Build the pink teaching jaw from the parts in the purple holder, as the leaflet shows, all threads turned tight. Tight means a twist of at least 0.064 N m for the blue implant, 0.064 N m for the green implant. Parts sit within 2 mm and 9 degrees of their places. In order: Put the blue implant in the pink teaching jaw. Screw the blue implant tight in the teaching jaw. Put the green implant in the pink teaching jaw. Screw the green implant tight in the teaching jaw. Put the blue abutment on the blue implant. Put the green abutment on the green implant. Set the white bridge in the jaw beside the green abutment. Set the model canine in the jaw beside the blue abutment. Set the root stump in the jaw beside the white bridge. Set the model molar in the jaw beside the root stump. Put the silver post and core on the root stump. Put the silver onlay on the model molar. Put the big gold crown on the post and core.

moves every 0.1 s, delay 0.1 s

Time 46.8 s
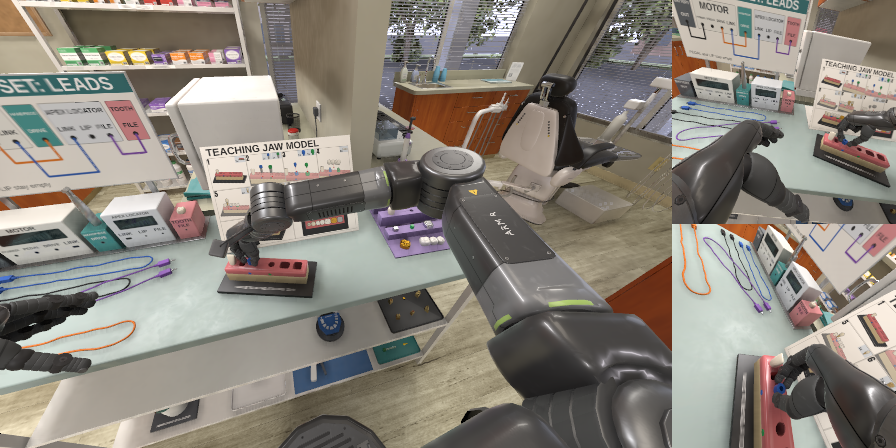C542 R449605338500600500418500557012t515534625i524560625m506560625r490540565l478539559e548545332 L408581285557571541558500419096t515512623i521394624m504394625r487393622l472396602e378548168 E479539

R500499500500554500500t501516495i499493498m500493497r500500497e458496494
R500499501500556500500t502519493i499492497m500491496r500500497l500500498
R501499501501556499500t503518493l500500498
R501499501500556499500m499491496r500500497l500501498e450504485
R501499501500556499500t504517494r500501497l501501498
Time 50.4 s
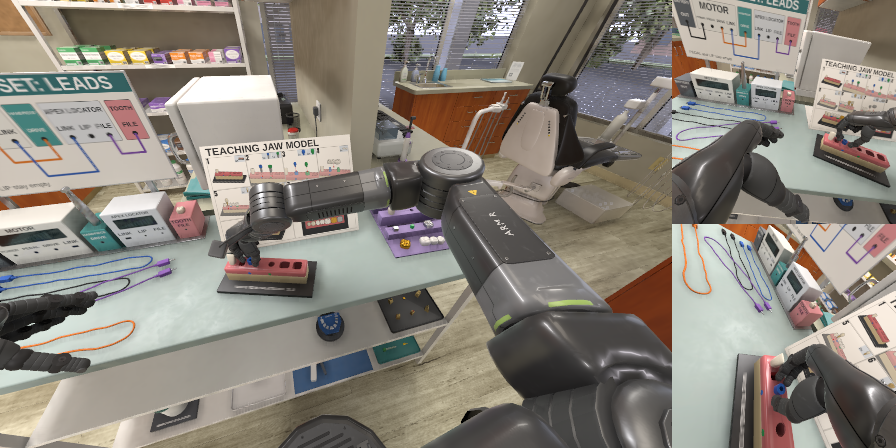C542 R449605338500600500416500554020t515530624i524564626m506564626r491540566l479539559e548546331 L408581285557571541558500419096t515512623i521394624m504394625r487393622l472396602e378548168 E479539

hold
R501499500500500500500
hold
hold
R502500500
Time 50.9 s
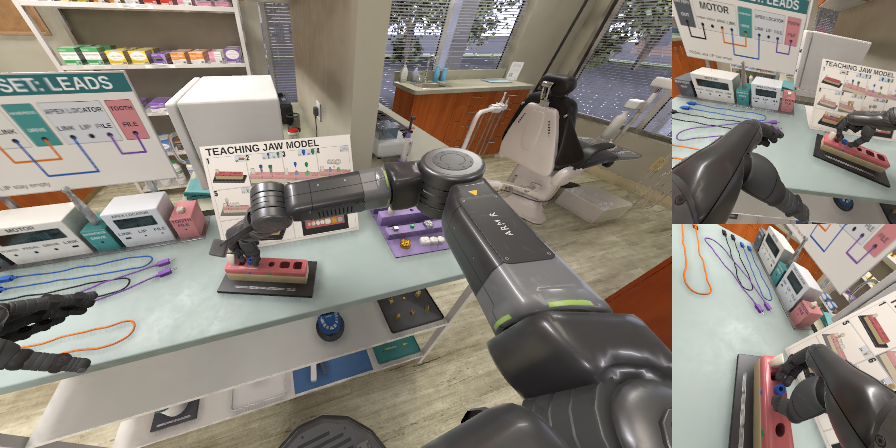C542 R449605338500600500416500554020t515530624i524564626m506564626r491540566l479539559e548546332 L408581285557571541558500419096t515512623i521394624m504394625r487393622l472396602e378548168 E479539

Rt500503500i500497500m501496500
Rt500505500i500494500m501494500
Rt500505500
Rt500504499i500498499m500498499
Rt501509497i499496498m499495497r500500498l500500498
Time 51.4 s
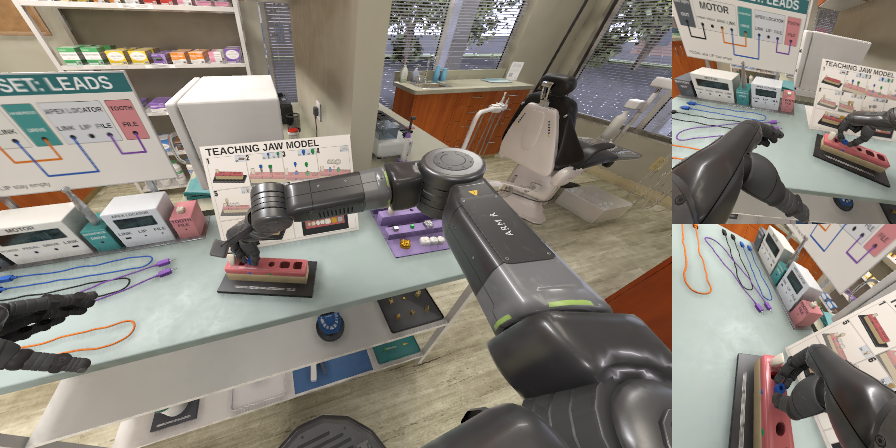C542 R449605338500600500416500554011t515534624i524559625m507560626r491540566l479539559e548546332 L408581285557571541558500419096t515512623i521394624m504394625r487393622l472396602e378548168 E479539

Rr500500497
R501499500500503500500t501509497i499496499l501500497
R501499500500520500500t501511497i499495499m500495498r500500497l501500497
R501499500500538500500t501511496r500500497e476496498
R501499500500551500500i499494498m500495498l500500498
R500499500500555500500t500512496i499493498m500494498r499500497l500500498e454495492
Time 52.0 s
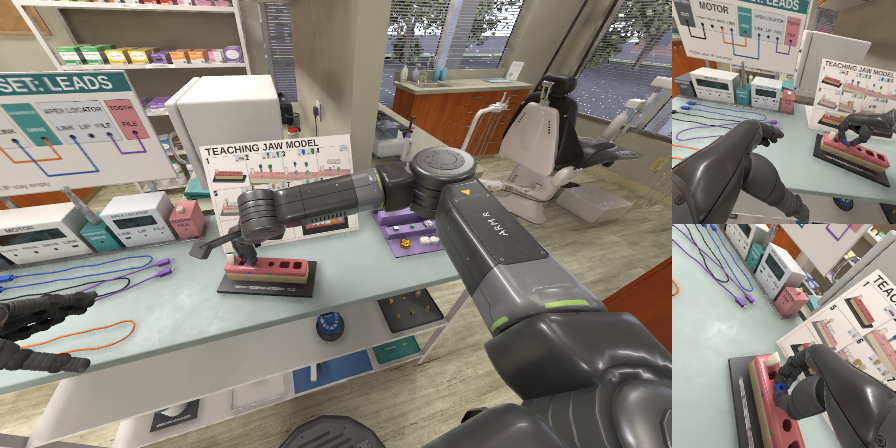C542 R449605338500600500437500578008t516536624i524559625m506559625r491540561l480539555e545545331 L408581285557571541558500419096t515512623i521394624m504394625r487393622l472396602e378548168 E479539

R501499501500557500500l500500498
R501499501500556500500t501514495i498493497m500493497r500501497l500501498
R502500501500557499500t502514495l500501498e451508484
R502499500500556499500t502512496i499495498m499495498r500501498
R502499500500555499500r499501499l500501499
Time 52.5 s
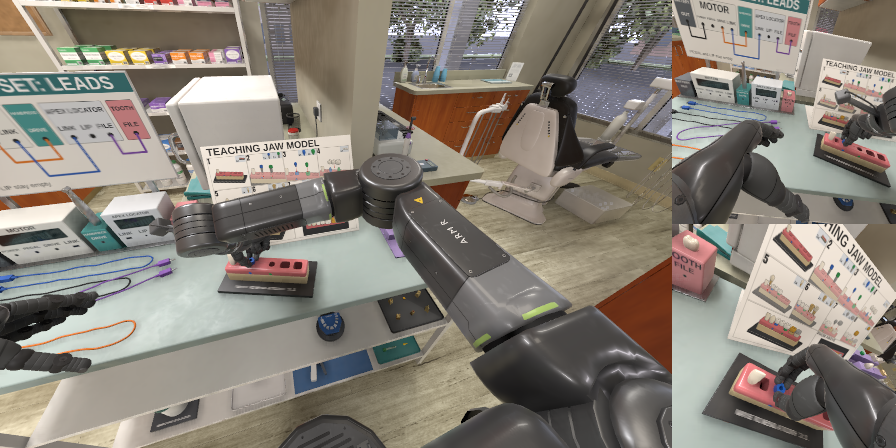C542 R449605338499600499526501597008t515535624i523558625m507558625r491541558l479540552e523546326 L408581285557571541558500419096t515512623i521394624m504394625r487393622l472396602e378548168 E479539

R502499500500555500500r499501499l500501499e458511478
R502499500500556499500e459500474
R502499500500553499500t501510497i499496499m500497499r500501499e461488472
R502498500501536500500t500504499i499499500m500499500
Rt499500500i500501500m500501500r500499500
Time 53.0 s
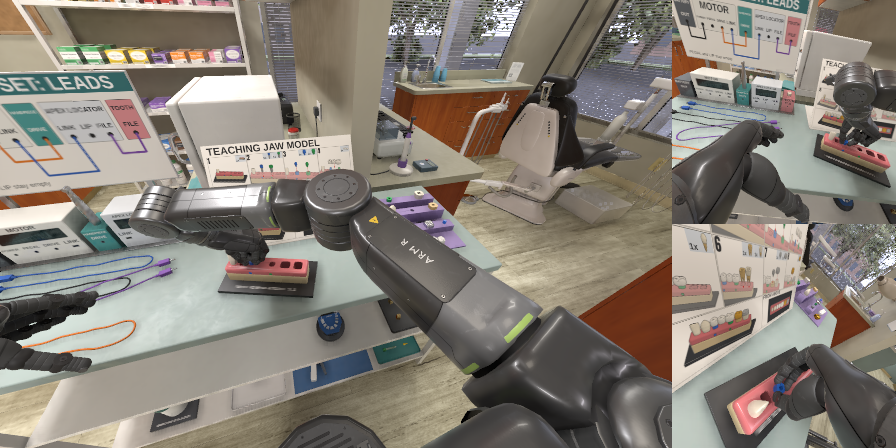C542 R449605338500600499592500540008t516535624i524558625m506557625r490542556l478541551e504548315 L408581285558571541558500419096t515512623i521394624m504394625r487393622l472396602e378548168 E479539

R503499500500504500500t500499500m500502500r500499501
Rt500498500i500502500m500502500
Ri500503500m500503500
Rt500499499i500503500m500503500
Rt500499499
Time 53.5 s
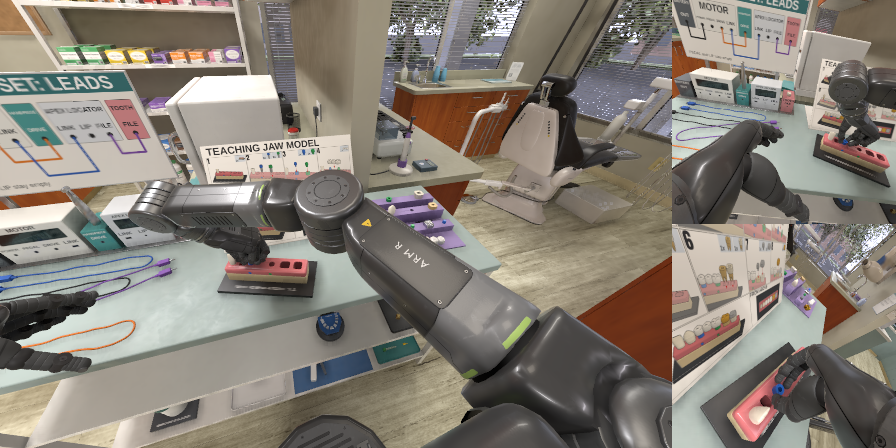C542 R449605338500600500595500532015t515531624i524561625m506560625r490541557l478541551e501547313 L408581285557571541558500419096t515512623i521394624m504394625r487393622l472396602e378548168 E479539

hold
hold
R501499500500497501500i500501500m500502500r500500502l500500503
R501500500500481500500t500499501i500502500r500499506l500499503
R501499500500462500500l501498506
R502499500500448500500r500500503e532495522
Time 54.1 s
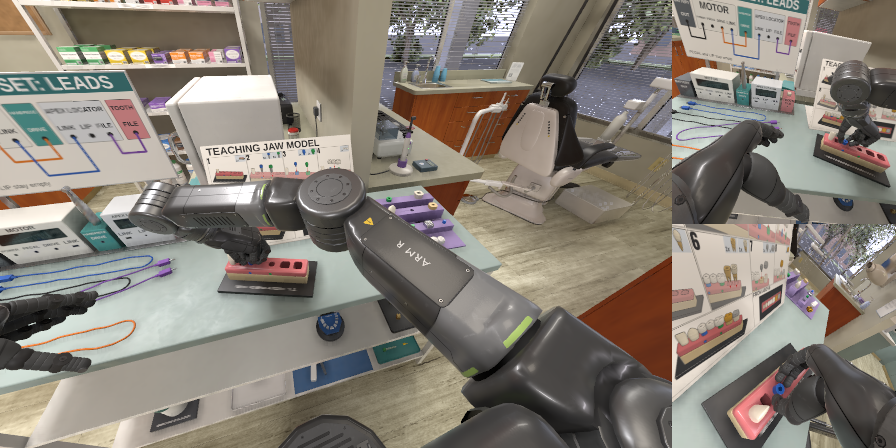C542 R449605338500600500592500540018t515530624i524563625m506563625r490541559l478541553e502547315 L408581285558571541558500419096t515512623i521394624m504394625r487393622l472396602e378548168 E479539

R502498500500444501500r500500502l500500503e540501525
R501500500500445501500r500500502l500500502
R501500500500445500500l500500502
R501498500500444500500r500500502e546498518
R501499499500444500500r500500502
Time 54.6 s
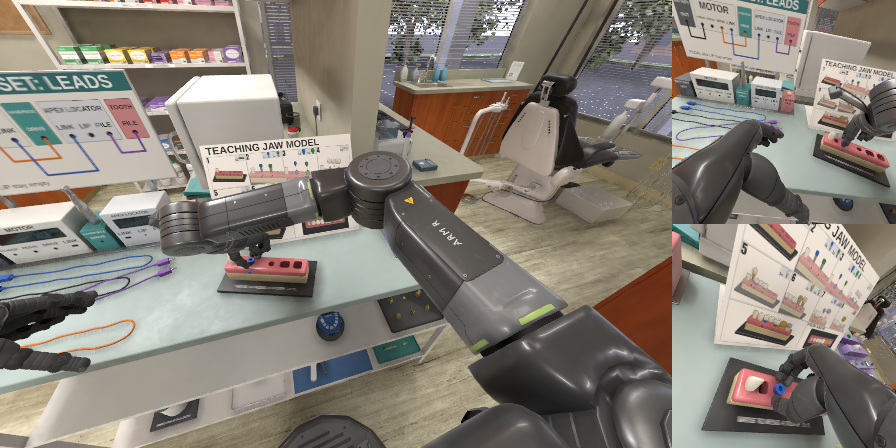C542 R449605338500600500526500597020t515529624i524564625m506564625r490540564l479539558e520544325 L408581285557571541558500419096t515512623i521394624m504394625r487393622l472396602e378548168 E479539

R501499499500445501500
R501500500500445500500e547500510
R502500500499445500500
R501500501499447500500e536500504
R501499501499464501500
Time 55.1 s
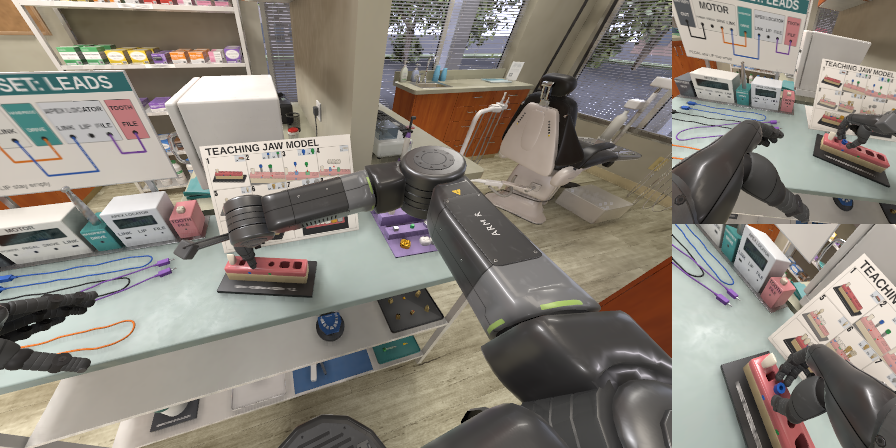C542 R449605338501600500437500578020t515529624i524564625m506564625r490540566l479539559e542545331 L408581285558571541558500419096t515512623i521394624m504394625r487393622l472396602e378548168 E479539

R501498502500484502500
hold
hold
hold
R501500500
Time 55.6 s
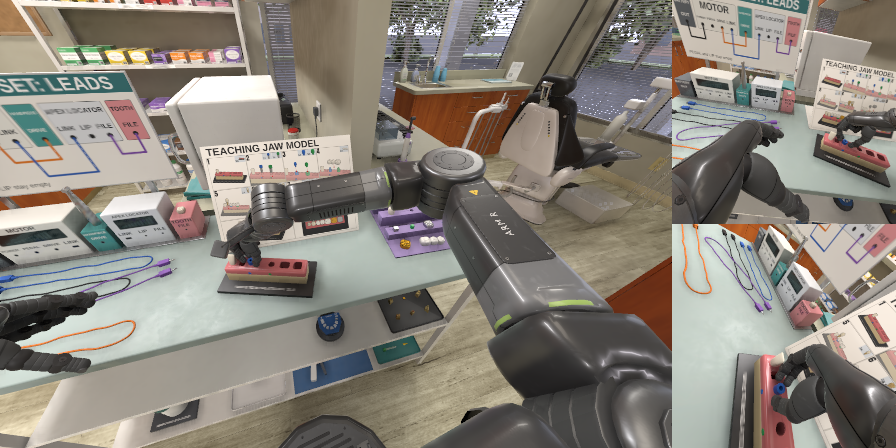C542 R449605338500600500416500554020t515529624i524564625m506564625r490540566l479539559e549546332 L408581285557571541558500419096t515512623i521394624m504394625r487393622l472396602e378548168 E479539

Rt500503500i500499500m500498500
Rt500505500i500496500m500496500
R500500500t500505500
Rt500505500i500496500m500496500
Rt500502500i500496500m500496500
Rt500500499i500496500
Rt501512496i499496499m500496498r500500499l500500499
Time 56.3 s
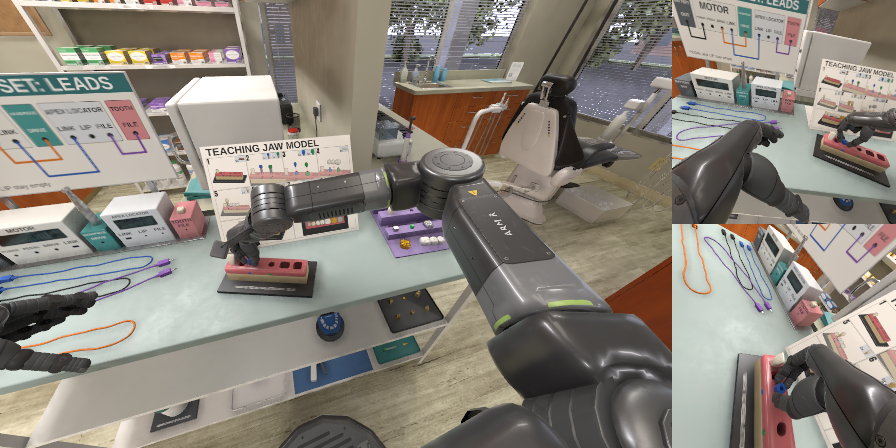C542 R449606338500600500416500554011t515534625i524559625m506559625r490540566l479539559e548546332 L408581285557571541558500419096t515512623i521394624m504394625r487393622l472396602e378548168 E479539

Rt502523491i498493497m500491495r500500497l500500497
R502500500500503500500t503528489i497491496m500490494l501500497
R501499500500519500500t503525490r500500497
R500499500500538499500m499489494r500500497l501501498
R500499500500551500500t502523491i498490496l500500498e462495495
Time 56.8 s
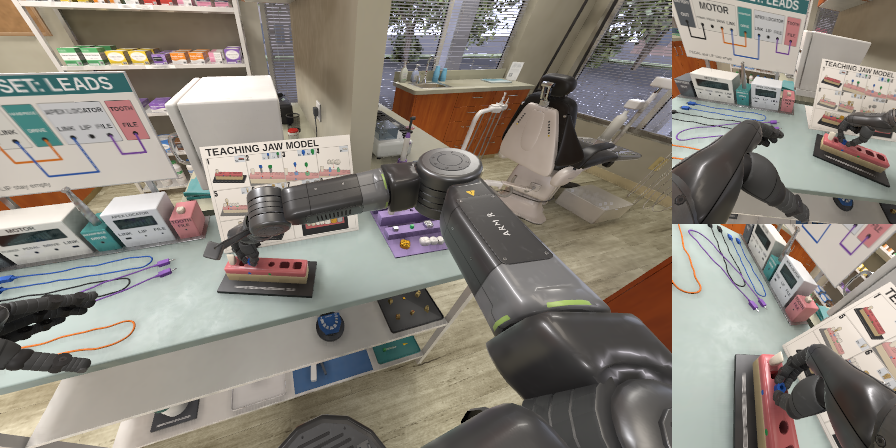C542 R449606338500600500425500566007t515537624i523558625m506559625r490540563l479539556e547546332 L408581285557571541558500419096t515512623i521394624m504394625r487393622l472396602e377548168 E479539

R500499501500555500500t502522491m499489495r500500497l500500498
R501499501500556500500r500500497l500500498
R501499501500557500500t502521492l500501498e451504487
R502499501500556500500i499491497r500501497l500501498
R502499501500555499500
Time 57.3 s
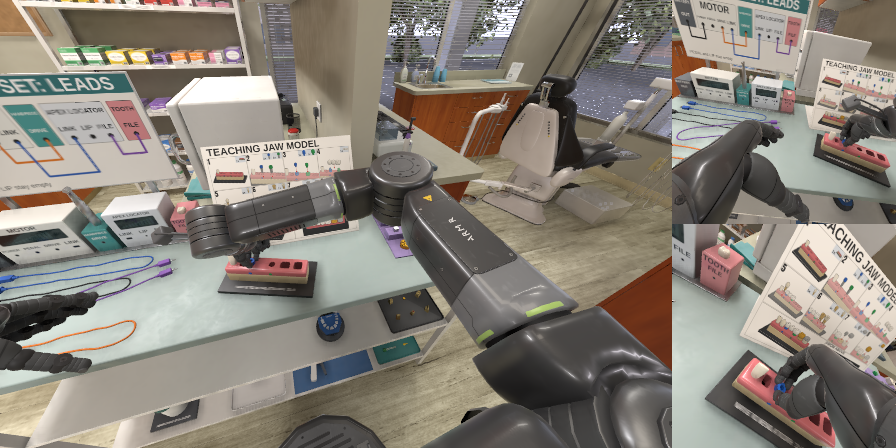C542 R449606338499600500507500600007t515537624i523558625m505558625r490540559l479540553e528546328 L408581285558571541558500419096t515512623i521394624m504394625r487393622l472396602e378548168 E479539

R502499501500556499500t501520492m500491496l500501498e455512479
R502499501500556499500t502519492i498492497r500501499
R503500501500556500500t503519493i498493497e458499475
R503500500500554500500t505518494i498494498m501491496r499502499e461489473
R503499500501538500500t507517495m501493497
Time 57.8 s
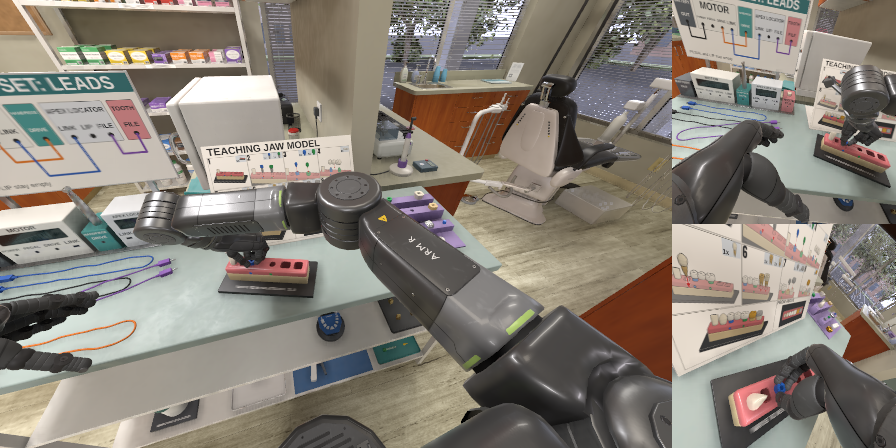C542 R449606338500600499584501555006t510537624i524557625m505557624r490541557l478542551e508550318 L408581285558571541558500419096t515512623i521394624m504394625r487393622l472396602e378548168 E479539

Rt507514496i498495498m500495498
Rt502505498i499498499m499497499r500499500
Rt499500500i500501500m499500500
Rt499499500m499501500r501499500
Rt500499500i500502500m500502500
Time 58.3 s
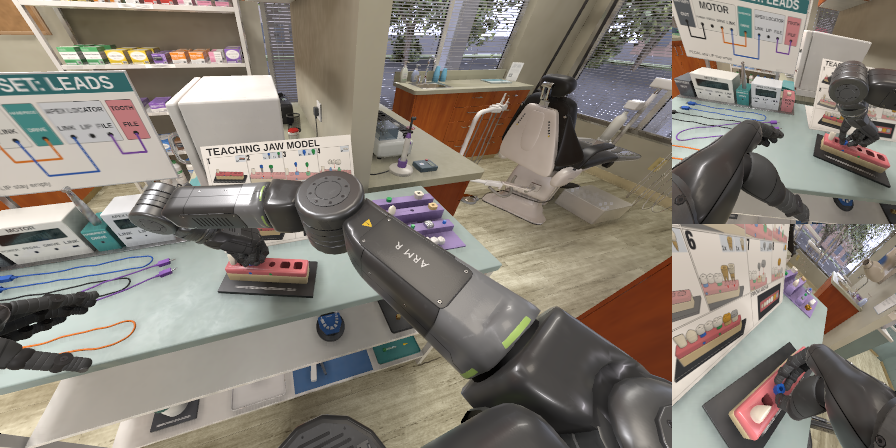C542 R449606338500600500594500533009t510534624i524558625m505557625r490541556l478542551e501548313 L408581285557571541558500419096t515512623i521394624m504394625r487393622l472396602e378548168 E479539

Rt500499499i500503500m500503500
Rt500497499i500504500m500504500
hold
Ri500501500
R501499500t502498500i500501500m500501500r500499502l501498502
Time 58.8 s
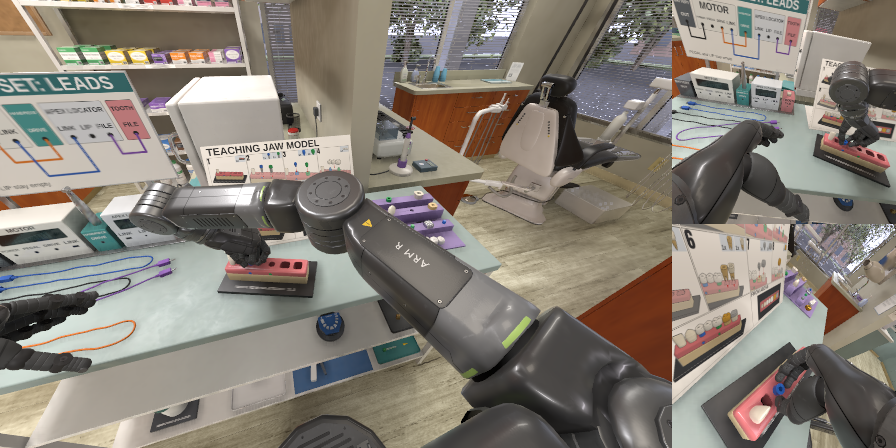C542 R449606338500600500594500533017t510531623i524563625m505562625r491541556l478542551e501548314 L408581285557571541558500419096t515512623i521394624m504394625r487393622l472396602e378548168 E479539

R501499500500498500500t504499501m501502500r499499506l500498505
R501499500499481500500t503499501
R501500500499460500500t502500500e524493517
R502500500500446500500t501500500i500501500r500500502l501500502e535497524
R502500499500442500500t500499500r500500502l501500502e539499524
R501499500500441500500
